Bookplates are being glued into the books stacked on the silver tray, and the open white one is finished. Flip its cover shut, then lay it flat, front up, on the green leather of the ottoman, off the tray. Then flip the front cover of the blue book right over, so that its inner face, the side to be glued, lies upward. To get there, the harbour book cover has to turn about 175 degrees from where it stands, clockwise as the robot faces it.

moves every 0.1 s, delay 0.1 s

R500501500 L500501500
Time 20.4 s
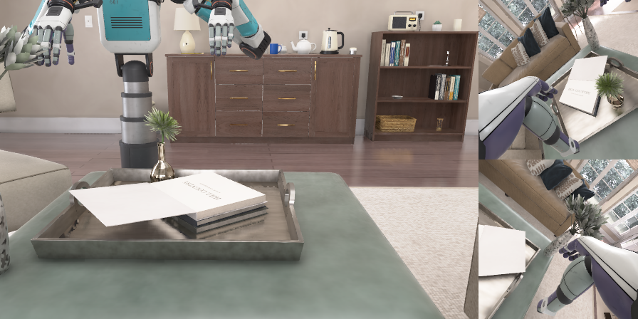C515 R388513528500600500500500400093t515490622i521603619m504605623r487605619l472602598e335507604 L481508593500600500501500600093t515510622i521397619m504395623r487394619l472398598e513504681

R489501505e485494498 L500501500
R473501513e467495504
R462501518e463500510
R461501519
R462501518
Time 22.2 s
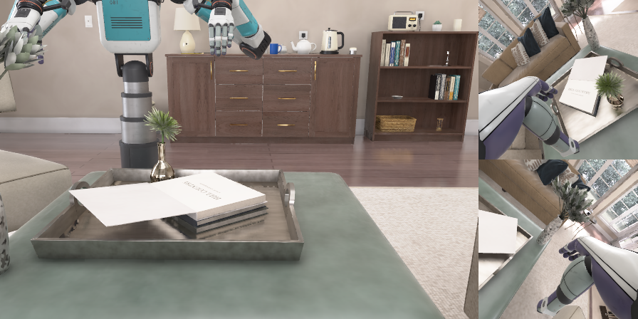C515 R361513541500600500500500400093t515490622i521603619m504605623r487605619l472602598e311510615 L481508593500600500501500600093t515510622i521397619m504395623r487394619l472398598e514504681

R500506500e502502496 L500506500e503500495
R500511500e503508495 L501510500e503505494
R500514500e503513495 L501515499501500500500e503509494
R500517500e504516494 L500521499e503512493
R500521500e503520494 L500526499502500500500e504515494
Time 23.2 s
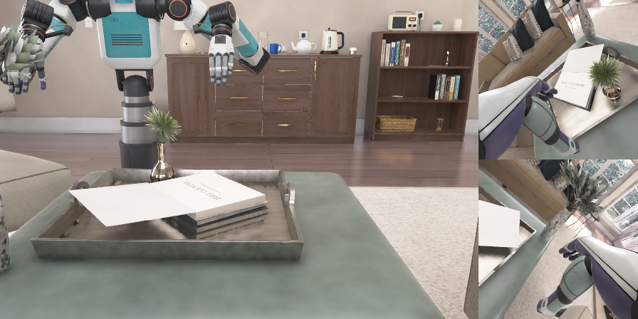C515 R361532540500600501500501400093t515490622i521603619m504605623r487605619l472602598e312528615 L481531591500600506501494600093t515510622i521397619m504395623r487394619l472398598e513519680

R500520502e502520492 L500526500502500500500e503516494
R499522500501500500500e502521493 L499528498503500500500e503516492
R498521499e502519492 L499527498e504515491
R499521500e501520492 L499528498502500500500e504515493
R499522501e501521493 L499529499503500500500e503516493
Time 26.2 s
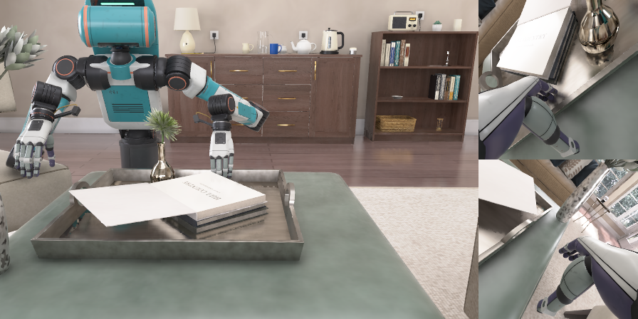C515 R361587541500600500500500400093t515490622i521603619m504605623r487605619l472602598e317599603 L481604590501596529501471596093t515510622i521397619m504401622r487394619l472398598e513574673

Lm499490501
L503511505m499488500
L507501504m499486500
L514487501m498487499
L520471497m498490499
L521461489503501500500m500503500
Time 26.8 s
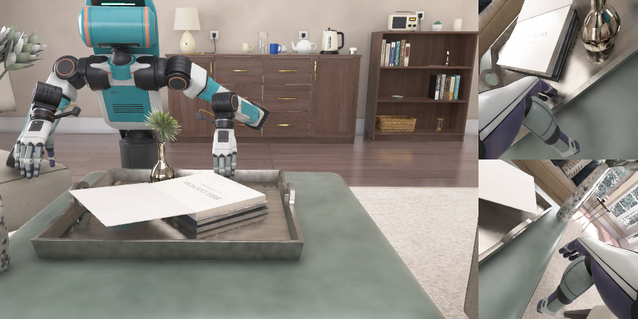C515 R362588541500600500500500400093t515490622i521603619m504605623r487605619l472602598e317600603 L484601591500594533501467594093t515510622i521397619m504389623r487394619l472398598e514573672

L519461479501504500500m501506500
L515464470500508501500m501508500
L510468463500510501500
R499502500 L507472458499512501500m500502500
R500502500 L506472458499512501500
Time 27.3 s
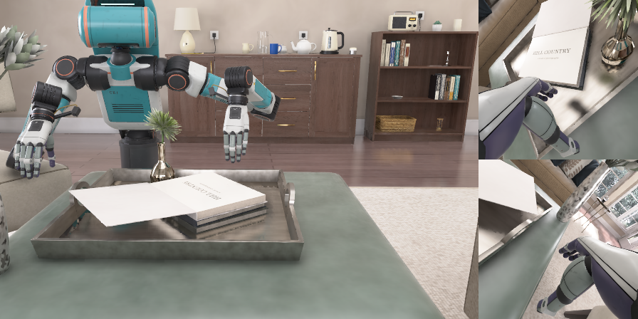C515 R362588540500600500500500400093t515490622i521603619m504605623r487605619l472602598e317600603 L494580578503594534512466593093t515510622i521397619m504394623r487394619l472398598e525559654

L507472458498512501500
L507473458498512502500
R499502500 L505480466498509502500
R499502500 L501491484
L500501497
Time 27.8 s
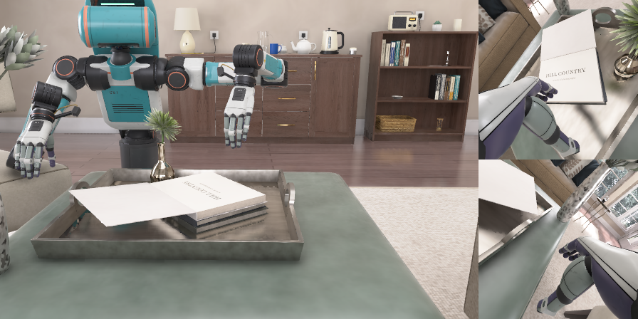C515 R362587540500600500500500400093t515490622i521603619m504605623r487605619l472602598e317599603 L497564556507595531533468589093t515510622i521397619m504395623r487394619l472398598e530528637

hold
hold
hold
hold
L500503500
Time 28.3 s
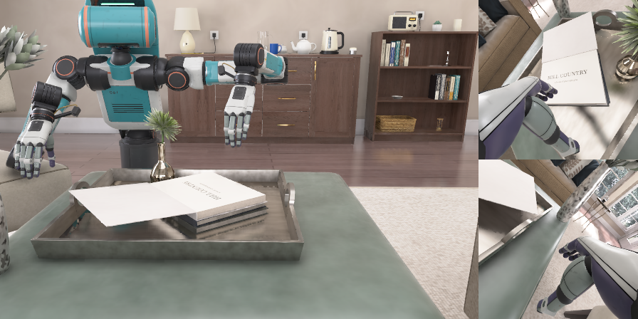C515 R361588540500600500500500400093t515490622i521603619m504605623r487605619l472602598e317599603 L498564555507595531533469589093t515510622i521397619m504395623r487394619l472398598e529528637

hold
hold
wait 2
L500502501
hold
L500503501500500501500
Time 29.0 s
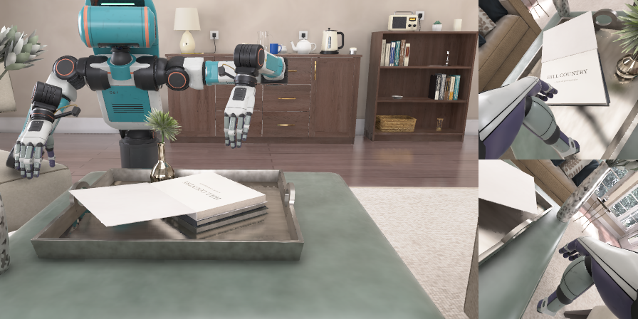C515 R361588540500600500500500400093t515490622i521603619m504605623r487605619l472602598e317599603 L498565555507595531533469589093t515510622i521397619m504395623r487394619l472398598e530528637

L501504501500499503500
L501504500500498504500
L501504500500499504500
L501506500500499504500
L501507500500498505500
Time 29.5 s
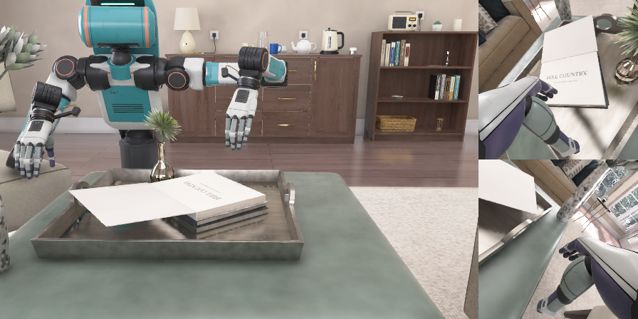C515 R361588540500600500500500400093t515490622i521603619m504605623r487605619l472602598e317599603 L498566555502595531533471590093t515510622i521397619m504395623r487394619l472398598e530530638

L499507500500498505500e499508501
Re502499493 L498508499500499506500e500511499
L496509497500499507500e499512499
L494509495500499508500e499510498
L493510495500500508500e499510496
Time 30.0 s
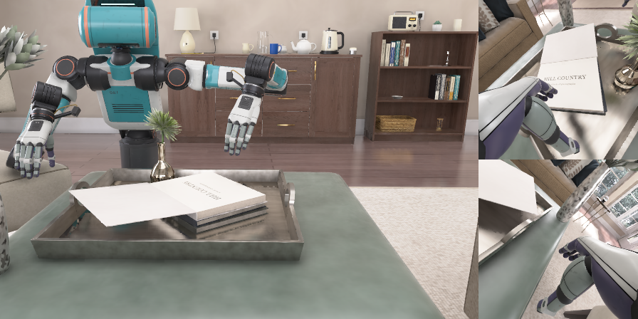C515 R361588540500600500500500400093t515490622i521603619m504605623r487605619l472602598e317600603 L496571554488595530534475591093t515510622i521397619m504395623r487394619l472398598e529537639

L491510494500501508500e498513494
L487510492500501509500e497514491
L484508491500501510500e497512491
L482508490499502510500e496513488
L478507488499504509500e495513485
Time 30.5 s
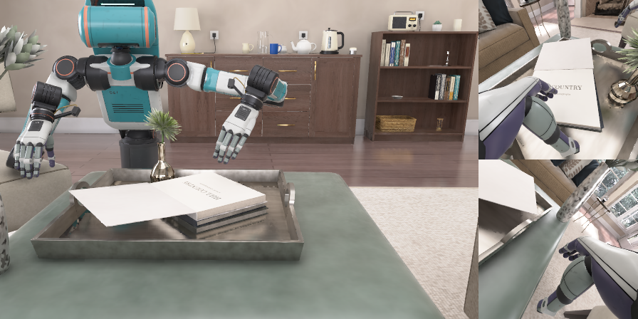C515 R361588540500600500500500400093t515490622i521603619m504605623r487605619l472602598e317600603 L489575550473591531540481590093t515510622i521397619m504395623r487394619l472398598e528546635

L475506487500504509500e494511481
L472504486499505509500e493510479
L470502485499506508500e492509476
L467500484499506507500e492505475
L465498483499507507500e491502472
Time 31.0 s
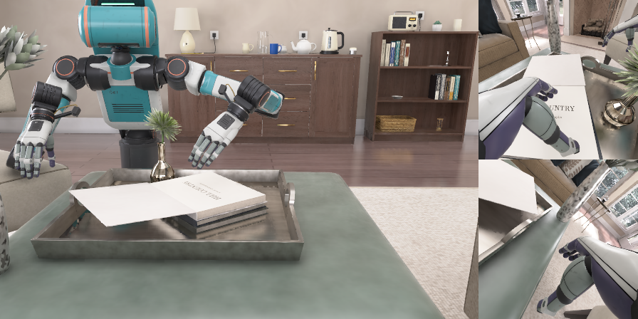C515 R361588541500600500500500400093t515490622i521603619m504605623r487605619l472602598e317599603 L473577542461586534551489585093t515510622i521397619m504395623r487394619l472398598e524554624

L463496484499508506500e489500470
L462495484499508505500e488496469
L461492485498509503500e488492468
L462489486498509502500e487488468
L463489487498509500500e486484468
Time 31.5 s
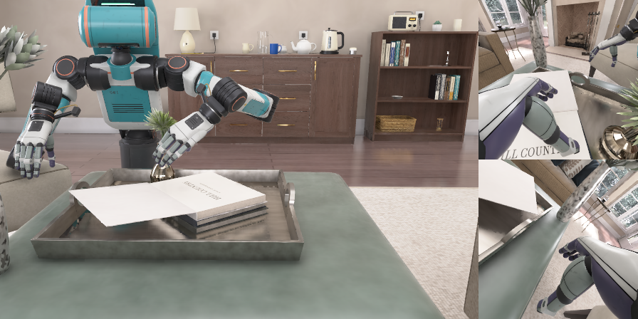C515 R361588540500600500500500400093t515490622i521603619m504605623r487605619l472602598e317600603 L454574534459583539564496577093t515510622i521397619m504395623r487394619l472398598e517554607

L464488488498509499500e486480469
L466486489498508498500e486476471
L468486490498507496500e485473473
L470486491497507495500e485470476
R500502500 L474486491497506494500e485468479
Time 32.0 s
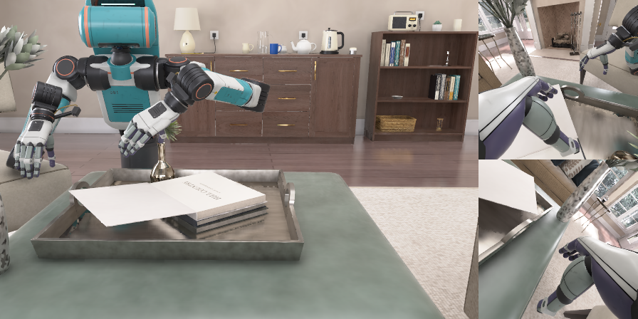C515 R361588541500600500500500400093t515490622i521603619m504605623r487605619l472602598e317600603 L434565527471586542577495564093t515510622i521397619m504395623r487394619l472398598e509544591

L478486492496506493500e485465481
L482485492496505493500e485462484
L485485492496504492500e484462486
L488486492496503491500e485461491
L492486492496502491500e486463494
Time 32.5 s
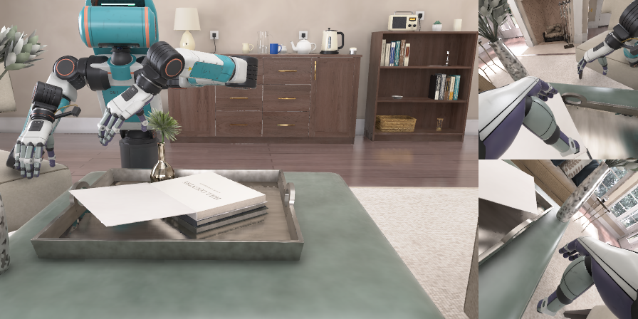C515 R361588541500600500500500400093t515490622i521603619m504605623r487605619l472602598e317600603 L424557522487592538582488556093t515510622i521397619m504395623r487394619l472398598e501526581

L496485492495501491500e486463496
L498485492495500491500e487464499
L500484492495499492500e488464502
Re502495495 L502485492496499492500e488466503
L504483494495499492500e488469504
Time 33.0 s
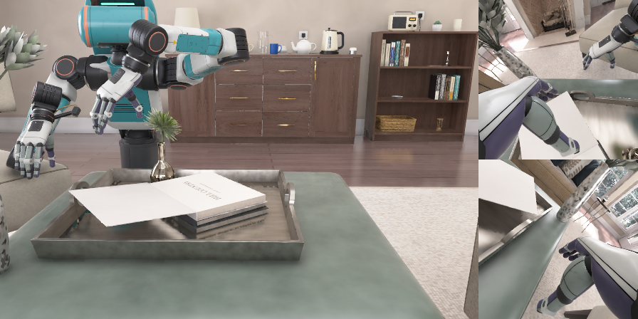C515 R361588540500600500500500400093t515490622i521603619m504605623r487605619l472602598e317599603 L424548517503595530579479557093t515510622i521397619m504395623r487394619l472398598e493507579

L506484495495498492500e489471505
L506486494496498493500e490473507
L506487494496498494500e490475507
L506488495496498495500e492479507
L505489496497498496500e493482506
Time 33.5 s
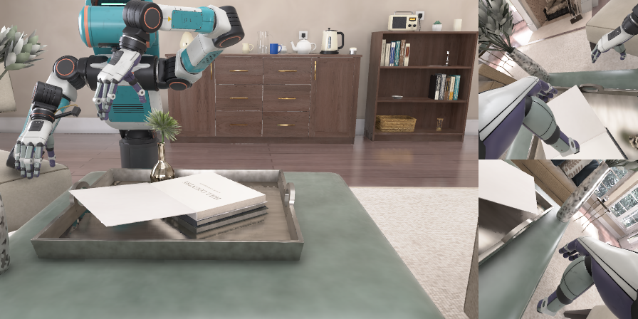C515 R361588541500600500500500400093t515490622i521603619m504605623r487605619l472602598e317600603 L428539514515596522574474562093t515510622i521397619m504395623r487394619l472398598e488493582

L505491496498498496500e493484506
L505493497498499497500e494487505
L503495498498499498500e496490504
L501497499499499498500e496492503
L501499500
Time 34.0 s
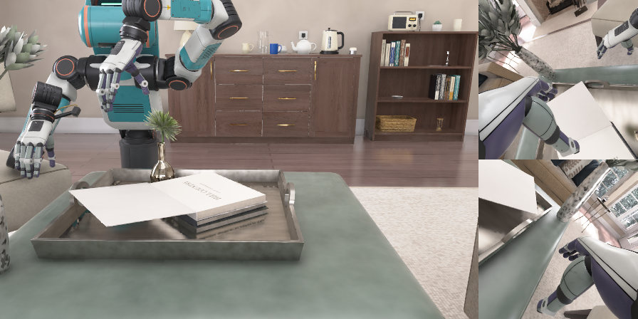C515 R361588541500600500500500400093t515490622i521603619m504605623r487605619l472602598e317599603 L430535512519596519571473565093t515510622i521397619m504395623r487394619l472398598e486487584

hold
hold
hold
L484518495501503498500t500497500i500503501m500504500r500503500l500502501e489509487
L468535490503506496500t500493500i500506502m500507500r500507500l500504502
L463543489504507495500t500490500i500509502m500510500r500509500l500507503
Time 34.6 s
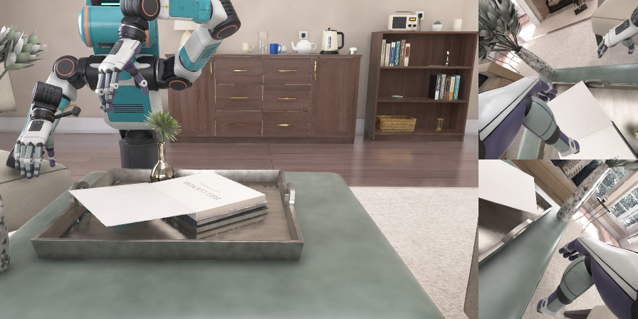C515 R361587541500600500500500400093t515490622i521603619m504605623r487605619l472602598e317600603 L428536512521596519571471564093t515509622i521397619m504395623r487395620l472399599e484488582

L463541489503507495500t500489500i500510502m500511500r500510500l500506503
L463541488503507495500t500489500i500509502m500511500r500511500e461515478
L464541489503506495500t500495500i500507502m500505500r500504500l500503501e459516479
L468541490503505496500t500497500m500505500r500504500l501504502e462519483
L474541491502504497500t500498500r500503500l501505502e467520487
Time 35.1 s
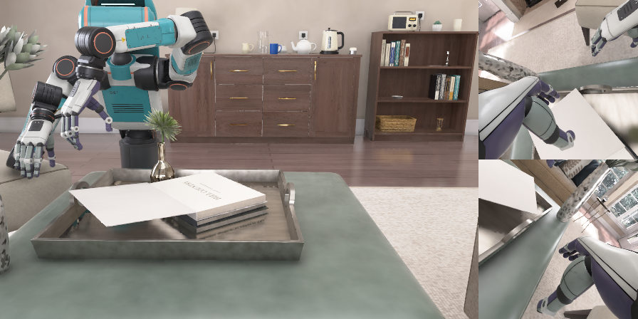C515 R362588541500600500500500400093t515490622i521603619m504605623r487605619l472602598e317599603 L410557506532592522575461553071t515495622i521409622m504410623r488409620l472406602e463499568

L481543492501503498500i500501500m500502500e476521490
L488540494t500501500i500499500l500501500e487518494
L496525497t500496500i500503500m500502500l500501500
L498509499t499500500i500501500m499500500l500499500
L498501500t500498500m500501500l500501501
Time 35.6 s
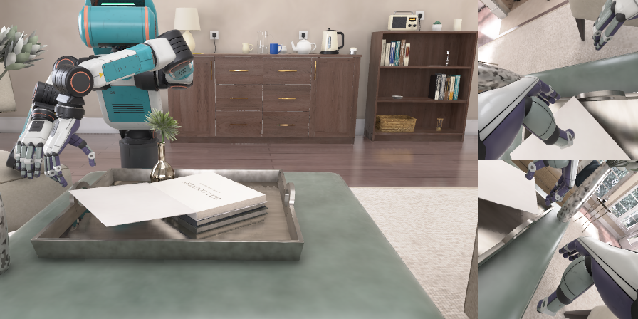C515 R362588541500600500500500400093t515490622i521603619m504605623r487605619l472602598e317600603 L400579502537590524576456547065t515493622i521413623m504413623r488412620l472411604e452511562

L498500500t500501500i500499500m500499500l500502501
Li500499500l500501500
L499503499500500499500
L496513497503502493500
L495523497507504487500l500501500
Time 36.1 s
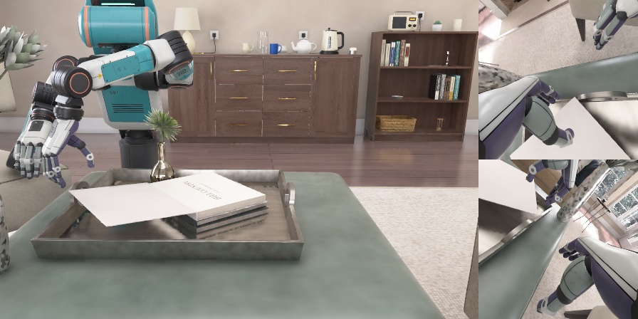C515 R362587540500600500500500400093t515490622i521603619m504605623r487605619l472602598e317600603 L399579501538590523576456547064t515492622i521413623m504413623r488412620l472412605e451511562

L499527500508504486500l500502501
L507522504506503488500
L515507510503502494500
L520490515500501501500l500498499
L519470514497500506500
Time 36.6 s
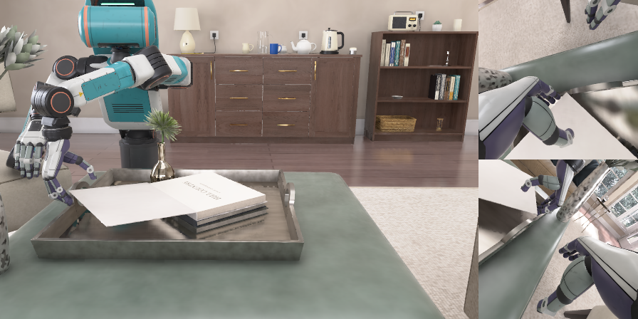C515 R361588540500600500500500400093t515490622i521603619m504605623r487605619l472602598e317599603 L402588503556577530568436536064t515492622i521413623m504413623r488412620l472414605e438520560

L517455512495499509500
L520450512494497511500i500504500
L525453515494495512500
L531457516494495512500
L535461517494495511500i499503501e556478532
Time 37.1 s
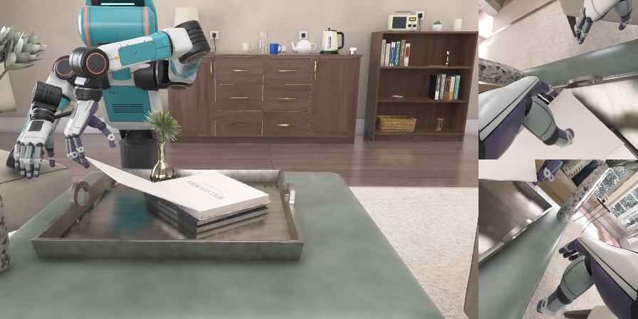C515 R361588540500600500500500400093t515490622i521603619m504605623r487605619l472602598e317599603 L413566511541588523576453545065t515492622i521413623m504413623r488412620l472412604e467503567

L540467519493494511500e557482538
L543472522493494511500e558490543
L545478524493495511500i500501500
L546484524493495511500
R500502500 L546493518493494511500i500498500e549524545
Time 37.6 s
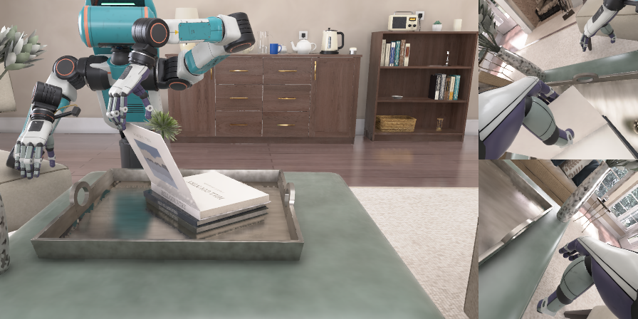C515 R361588541500600500500500400093t515490622i521603619m504605623r487605619l472602598e317600603 L435548522519597512579477558064t515492622i521415623m504413623r488412620l472412604e500498589

L546501512492493511500e541530542
L547513508492492510500e534529542
L547523506493492509500
L545528510494492507500
L543531514494493506500
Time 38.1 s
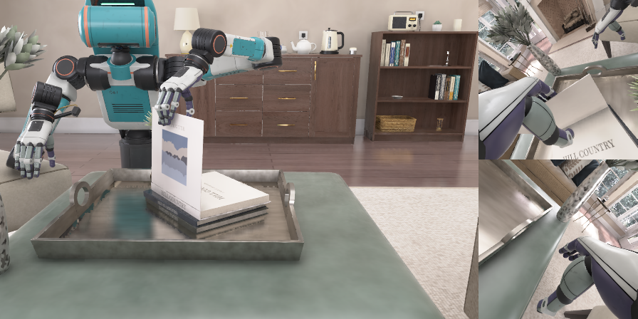C515 R362588540500600500500500400093t515490622i521603619m504605623r487605619l472602598e317599603 L461551528498600498572503570064t515492622i521413623m504413623r488412620l472412604e522514613

L540535514494494506500
L536540513494494505500
L531543510494494505500t500499500
L528546507494494505500
L525547504493494505500
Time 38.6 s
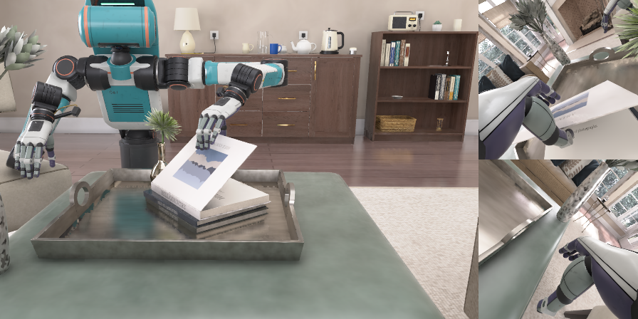C515 R362588540500600500500500400093t515490622i521603619m504605623r487605619l472602598e317599603 L480569534489598486562518576065t515493622i521413623m504413623r488412620l472412604e529530636

L521545503493494505500
L519533505494496503500e499508515
L518520508496497502500e499509516
L514513509t500499500
L511510508t500498500
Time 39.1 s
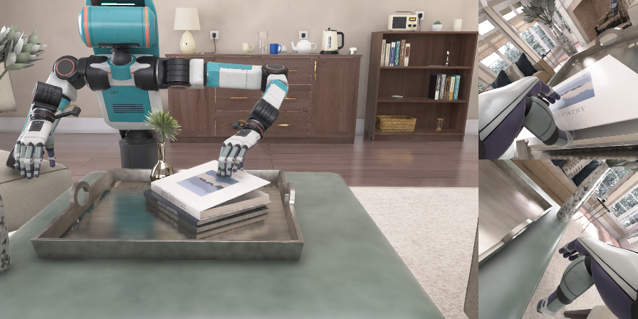C515 R362588541500600500500500400093t515490622i521603619m504605623r487605619l472602598e317600603 L493590538482594472552533579065t515492622i521413623m504412623r488413620l472412604e530535646

L508509505t499502500
hold
Lt499503500
Lt500501500
hold
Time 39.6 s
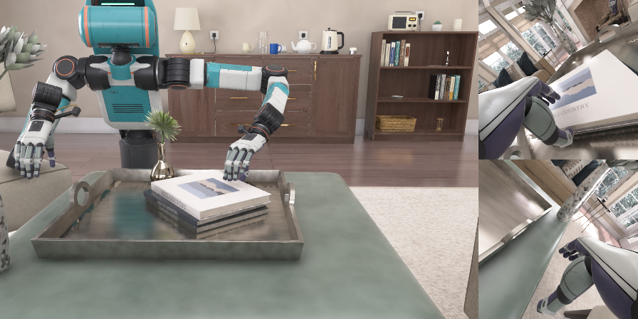C515 R362588540500600500500500400093t515490622i521603619m504605623r487605619l472602598e317600603 L497593540482594472551533579064t515492622i521413623m504413623r488413620l472412604e530536648

hold
hold
L500500499
hold
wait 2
L500506500501506499500
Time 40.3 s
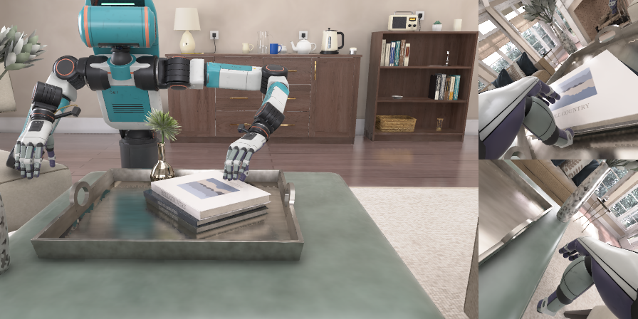C515 R362588540500600500500500400093t515490622i521603619m504605623r487605619l472602598e317600603 L497593540482594472552533579064t515492622i521413623m504413623r488413620l472412604e530536648

L499509499502512499500
L494507494502511499500
L488505490501507499500
L484504488
L480502486
